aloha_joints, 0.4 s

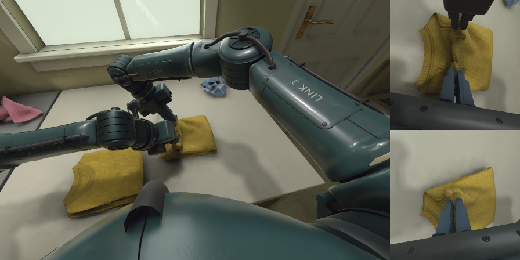R joints 97 -7 -111 57 -81 103 66, 496 -28 857, -9 -48 -87, -6 -87 49, 6. L joints 74 32 -86 126 49 -67 92, 400 -20 858, 40 -47 -79, -19 -88 43, 5. Torso joints 303. Base. Head -14 49. Camera 105 -18 1228, 64 -16 -75, -24 -97 0
[1.287, 0.563, -1.496, 2.202, 0.854, -1.172, 1.605, 0.04, 1.690, -0.122, -1.943, 0.998, -1.420, 1.805, 1.145, 0.05, 0.303, 0.000, 0.000, 0.000, -0.239, 0.847]

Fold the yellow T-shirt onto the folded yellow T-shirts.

[1.257, 0.586, -1.506, 2.201, 0.826, -1.134, 1.598, 0.02, 1.666, -0.152, -1.958, 0.959, -1.429, 1.806, 1.138, 0.03, 0.303, 0.000, 0.000, 0.000, -0.239, 0.847]
